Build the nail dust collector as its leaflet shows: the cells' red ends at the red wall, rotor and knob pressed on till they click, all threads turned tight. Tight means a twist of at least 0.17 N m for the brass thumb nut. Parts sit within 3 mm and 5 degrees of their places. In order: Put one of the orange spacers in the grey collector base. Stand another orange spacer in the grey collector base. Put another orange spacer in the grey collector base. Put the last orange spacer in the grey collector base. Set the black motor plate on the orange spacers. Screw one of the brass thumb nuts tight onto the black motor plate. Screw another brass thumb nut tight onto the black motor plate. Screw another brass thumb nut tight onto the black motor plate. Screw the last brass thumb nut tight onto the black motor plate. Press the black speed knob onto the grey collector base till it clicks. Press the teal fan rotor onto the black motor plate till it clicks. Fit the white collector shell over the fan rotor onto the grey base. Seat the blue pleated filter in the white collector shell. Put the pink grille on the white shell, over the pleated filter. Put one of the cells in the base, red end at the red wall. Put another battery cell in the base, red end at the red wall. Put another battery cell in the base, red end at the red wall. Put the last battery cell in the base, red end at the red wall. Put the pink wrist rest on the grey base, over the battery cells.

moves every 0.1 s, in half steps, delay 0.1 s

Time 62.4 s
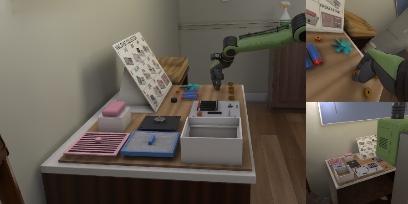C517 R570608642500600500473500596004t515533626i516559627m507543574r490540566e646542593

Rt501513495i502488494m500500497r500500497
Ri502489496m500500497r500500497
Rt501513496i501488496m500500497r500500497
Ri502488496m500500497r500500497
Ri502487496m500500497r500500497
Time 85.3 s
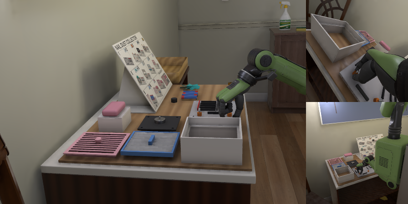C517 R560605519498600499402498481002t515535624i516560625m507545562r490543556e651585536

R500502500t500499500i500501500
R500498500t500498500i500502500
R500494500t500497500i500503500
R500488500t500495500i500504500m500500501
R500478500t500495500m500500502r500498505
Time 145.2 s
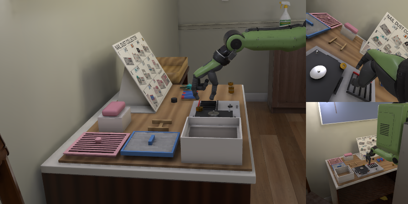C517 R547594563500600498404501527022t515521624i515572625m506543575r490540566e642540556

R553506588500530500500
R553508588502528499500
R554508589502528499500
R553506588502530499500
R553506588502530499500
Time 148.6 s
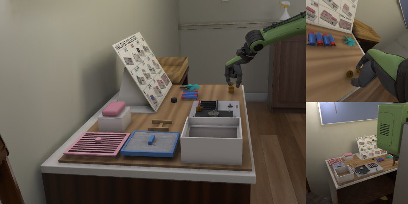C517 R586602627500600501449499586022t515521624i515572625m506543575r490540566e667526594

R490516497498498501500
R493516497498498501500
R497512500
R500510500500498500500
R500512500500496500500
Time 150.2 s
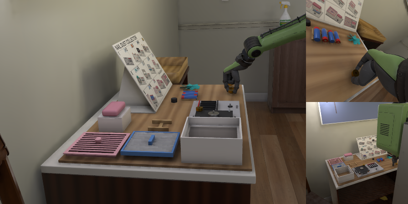C517 R584608626500600500445500584013t515527624i515566626m506543574r490540566e663528591

Rt500503499i500496499
Rt500509497i501490497m500500497r500500498
Rt501516495i502484494r500500497
Rt502517495i503484495m500500497r500500497
Rt502518495i503484495m500500497r500500497
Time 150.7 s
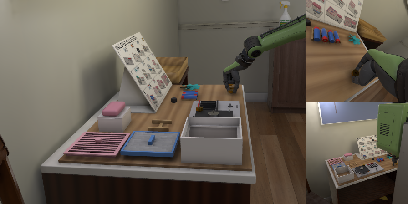C517 R584608626500600500445500584010t515529624i515563625m506543572r490540564e663528591

Rt501512497i502490497m500500497r500500497
Rt501507498i501493498m500500497r500500497
Ri500493498m500500497r500500497
Rm500500497r500501497
R499488498500502500500m500500497
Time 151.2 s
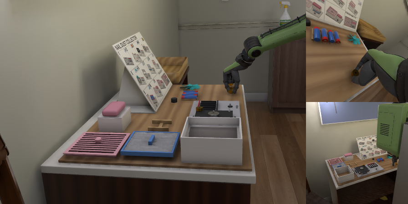C517 R584608626500600500445500584010t515529624i515564625m507544567r490540559e663528591

R499470496500506500500
R491460480502502499500m500501498r500501499
R474464453500490497500
R459468429499478496500
R450472413498474497500
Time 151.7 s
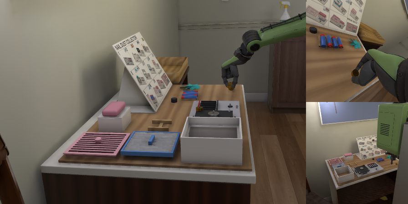C517 R580601620501600500443500582011t515529624i515564625m507545564r490542557e664528591

R447474405497472495500
R448476402495472496500
R450476408495474496500
R454478415495476496500
R461480427496480498500
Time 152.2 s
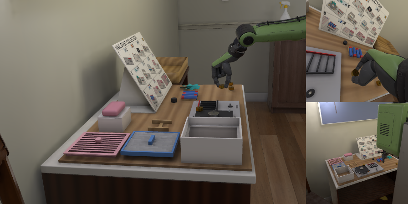C517 R567594596505600498425505566010t515529624i515564625m507545564r490542557e658534580

R468484442496484498500
R479490461498490497500
hold
R499500496498498501500
hold
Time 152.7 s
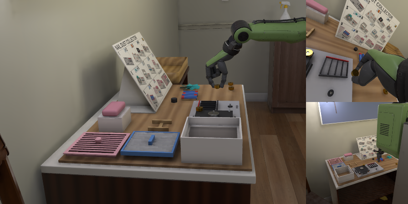C517 R561591585507600497419508558010t515529624i515564625m507545564r490542557e652537573

hold
B500500505
B500500518
R499500498 B500500533
B500500540
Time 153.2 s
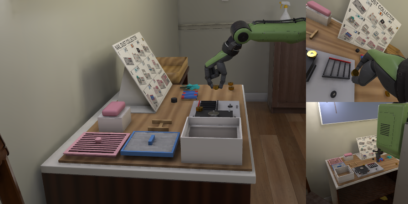C517 R559591582506600497417507555010t515529624i515564625m507545564r490542557e651537572

B500500532
B500500515
R503500501500500500500
hold
R501500502
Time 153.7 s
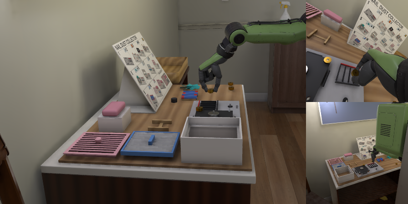C517 R553591572507600497413508548010t515529624i515564625m507545564r490542557e645537570

hold
hold
hold
R499500498
R494500485500494500500
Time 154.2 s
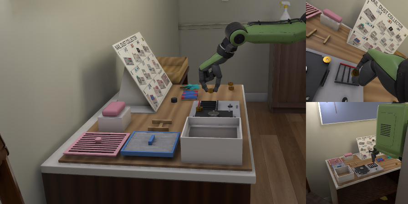C517 R553591573507600497413507549010t515529624i515564625m507545564r490542557e645537570

R487500468498486501500
R479500450499480503500
R472500438499476503500
R468502426497472504500
R465504418498470505500
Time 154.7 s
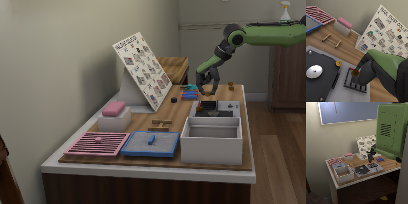C517 R548591562506600497406506534010t515529624i515564625m507545564r490542557e643539564

R464504412500468504500
R463506410500466504500
R465508414500468504500t500508499i502492498r500501500
R470510423500472504500
R474510434500478504500i501492498m500500499
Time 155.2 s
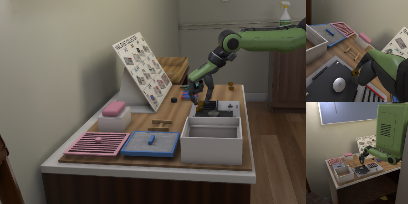C517 R539593540502600499400503506010t515529624i516564625m507545564r490543557e635540549

R479510447502482503500
R486506462502486503500
R493504476501492502500
R497500486
hold
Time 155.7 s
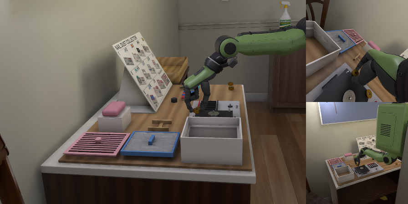C517 R534595529500600501400500493010t515529625i515564625m507545563r490543557e631539541

hold
R500500500500500500500
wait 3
R501500497
R501502493
R499502489499500498500
R499502489499498498500
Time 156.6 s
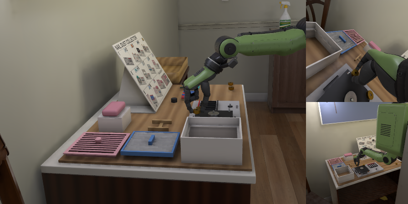C517 R534595528500600500400500493010t515529625i515564625m507545563r490543557e631539540

R499504489499498498500
R500506488
R499504489
R500506491499500498500
R499506494
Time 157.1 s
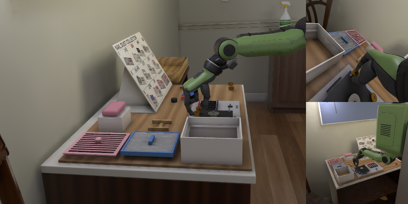C517 R534596525501600499400501491010t515529625i515564625m507545563r490543557e629538538

R501506497
R500506500
R500508500
R500510500
R500510500
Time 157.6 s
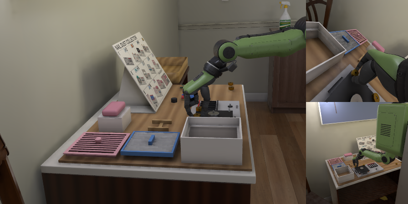C517 R534598525502600499400502491010t515529625i515564625m507545563r490543557e629538538

R500510500
R500506500
hold
R502504499500500500500t501510497i501491498
Rt501508498i501493498
Rt501509497i501491497
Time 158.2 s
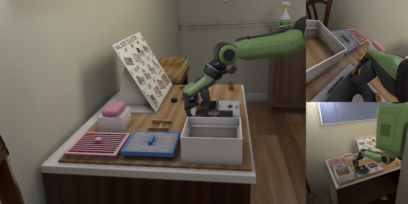C517 R534600525502600499400502491010t515529624i515563625m507545563r490543557e628538538

R500500500t502512497i502489497r500500499
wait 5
Rt501507498i501493498
Rt500501500i500499500
Rt500499500i500501500
Rt500498500i500503500
Rt500498500
hold
R495500491501496502500m500499502r500499502
R483498470502490503500m500499506r500499505
R469498462502486503500r500499505
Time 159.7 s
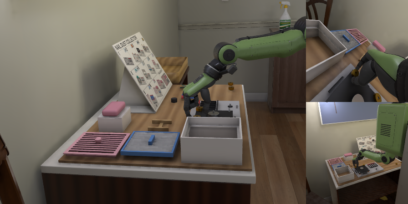C517 R534600524502600499400501490014t515526625i515567625m507544563r490543556e628538538

R457498476m500500502r500499505
R454498500501500502500t501506499m500500502
R463498528501508502500m500500502r500499501
R482498545500512500500t497506499
R509500548500512500500t495502499
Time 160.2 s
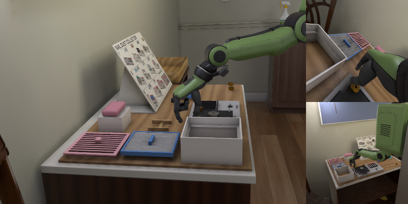C517 R524600521500600500401500487013t519527624i515567625m507543569r490541563e619534536

R530500533500508500500t498500500
R543500508500502500500t500498500m500500502r500500502
R540500485500496500500t500497501
R525502463500490500500t501495501
R503502452500488500500
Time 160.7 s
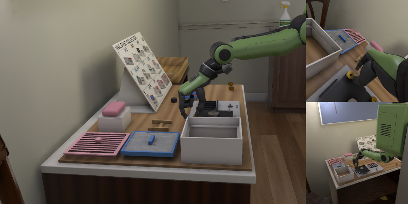C517 R531600527500600500400500491011t512529623i515567625m507543571r490541564e626537539

R480500456500490500500t506499501
R460498474t507503500
R453498501500502500500t505507499
R462498526501508502500t502509499
R483500544501512502500t498506499
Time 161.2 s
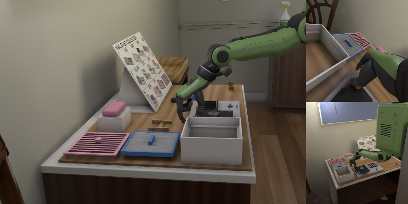C517 R526600520500600500401500486018t520522625i515567625m507543572r490541564e620535535

R508500546500512500500t495503499
R530502533500508500500t494500500
R542502509500502500500t495497500
R539502483500494500500t497496501
R525500463500488500500t499493501
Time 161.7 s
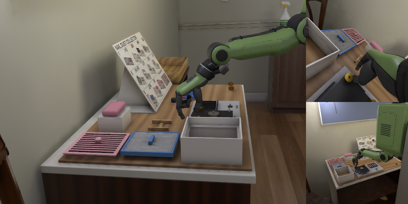C517 R529600528500600500400500493008t514533623i515567625m507543572r490541564e624537539

R503500452500488500500t503493502
R482500455500490500500t507497501
R460498474t508502501
R452498500500502500500t506506500
R460498527500508500500t502509499
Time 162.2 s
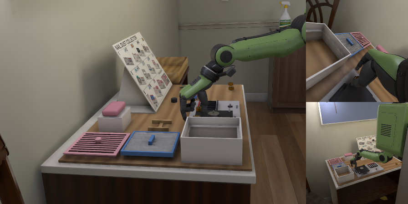C517 R529600519500600500401500485022t515518625i515567625m507543572r490541564e623536535

R479498544501512502500t498509498
R506498547501512502500t494506499
R529500534t492501500
R541500507t495498500
R540502485500496500500t496494501
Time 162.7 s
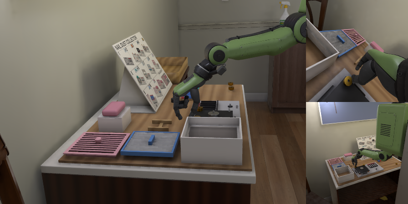C517 R527600528500600500400500493007t516533623i515567625m507543572r490541564e622536539

R524500461500490500500t499494501
R503500452500486500500t503493501
R478500457500490500500t506497501
R460498474t507502500
R452498500499502503500t506506500
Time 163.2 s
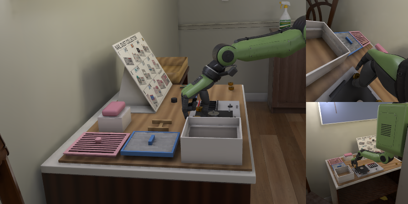C517 R531600521501600500401501485021t511519625i515567625m507543572r490541564e625537536

R457498526501508502500t503509499
R479498544501512502500t499510499
R503498546500510500500t494507499
R530502533500506500500t492502500
R541500511t493497500
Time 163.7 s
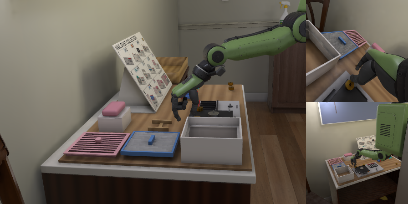C517 R524600525500600500400500491010t522531624i515567625m507543572r490541564e620535538

R540500485500494500500t496495501
R529500470500492500500t499493501
R512500477500494500500t502494501
Rt504496501
Rt504499501
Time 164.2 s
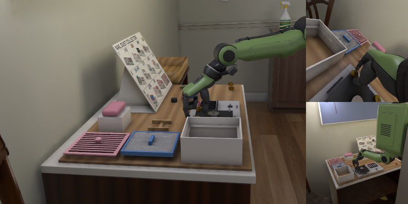C517 R533600524500600500401500489014t511526624i515567625m507543572r490541564e628538538

Rt503500500
Rt503501500
hold
Rt502502500
Rt501503499
R496500493500498500500
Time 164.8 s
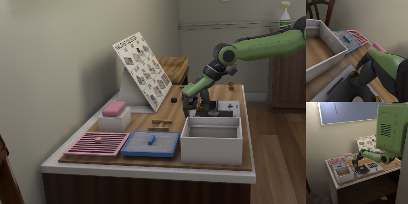C517 R533600524500600500401500489016t516524625i515567625m507543572r490541564e628538538

R490500474500494500500t500503499
R478500464500492500500
R461500476t501506500
R454500500501502502500t501507499
R463500528501508502500t499506499
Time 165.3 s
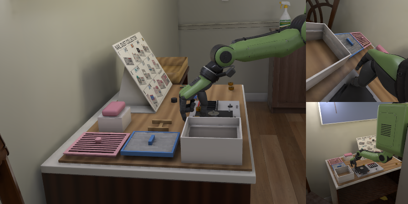C517 R529600519500600500401500485017t517524625i515567625m507543572r490541564e623536535

R485500543500512500500t498502500
R510500542500512500500t498499501
R529500532500508500500t499497501m499500501
R542500509500502500500
R540502485500496500500t500494501
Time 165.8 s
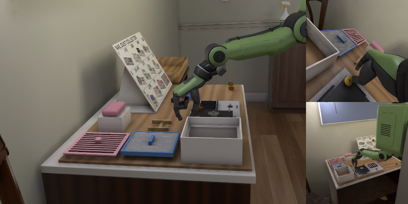C517 R526600528500600500400500493009t515531624i515567625m507543572r490541564e621535539

R528502464500490500500t501493501
R507500452500488500500t504494501
R482498455500490500500t506498500
R462500473500494500500t506502500
R454500500500502500500t503504499
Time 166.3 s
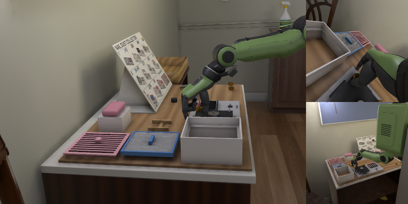C517 R531601520500600500401500486020t514521625i516567625m506543573r490541564e625537535

R464500525500508500500t501506499
R485498543500510500500t498506499
R508500546500510500500t495504499
R530502533500508500500t493500500
R543502510500502500500t495498500
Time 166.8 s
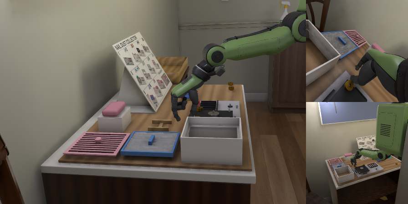C517 R524600526500600500400500491011t519530623i516567625m506543573r490541564e619534538

R544502484500494500500t497495501
R532500471500492500500t499495501
R517500477500494500500t502495502
R503500489t505497501
hold
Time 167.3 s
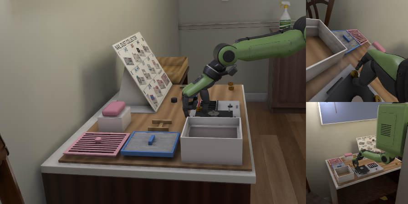C517 R533600524500600500401500489015t511525624i516567625m506543573r490541564e628538538

Rt502501500
Rt501502500
Rt501503500
hold
Rt501503499
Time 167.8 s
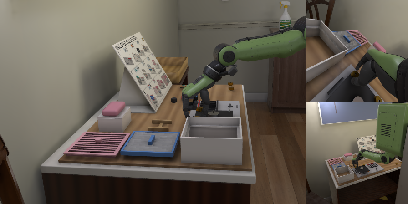C517 R533600524500600500401500489016t514524625i516567625m506543573r490541564e628538538

R496500493500498500500t502503499
R491500475500494500500t502504499
R480500468500492500500
R466498476t502506499
R458498494500500500500t501507499
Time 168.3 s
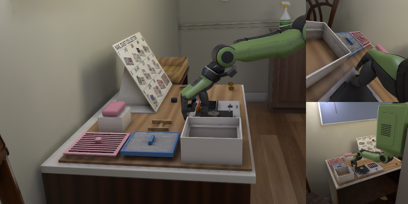C517 R531601520500600500401500485017t516523625i516567625m506543573r490541564e626537535

R461498517500506500500t499507499
R476500534500510500500
R498500540500512500500t498500500r500500501
R517500539500510500500t499497501m500500501
R533500523
